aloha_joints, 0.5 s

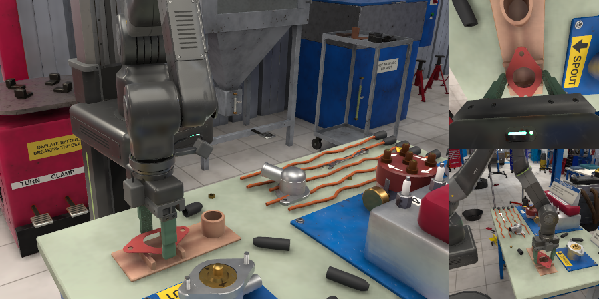R joints 23 51 96 0 33 -106, 455 -239 34, 0 0 -100, 99 -12 0, 73. Torso joints 502. Camera 1006 -579 465, -69 61 -39, 66 75 1
[0.402, 0.899, 1.677, 0.002, 0.569, -1.855, 0.66, 0.502]

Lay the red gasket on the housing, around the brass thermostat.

[0.377, 0.798, 1.561, 0.002, 0.786, -1.829, 0.65, 0.502]
